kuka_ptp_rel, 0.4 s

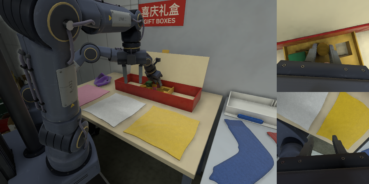R joints -34 1 -14 97 -19 89 -23, 358 -201 223, 0 0 -100, 70 -72 0, 50. L joints -34 68 -20 44 -12 48 24, 718 -58 57, 53 -6 -85, -11 -99 0, 31. Torso joints 363. Base. Camera -6 -614 433, 62 65 -44, 72 -70 -3

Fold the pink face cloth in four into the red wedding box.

L: PTP_REL {A1 -0.04, A2 -0.18, A3 -0.04, A4 0.53, A5 -0.03, A6 -0.35, A7 0.05}
L: GRIP(41.5)
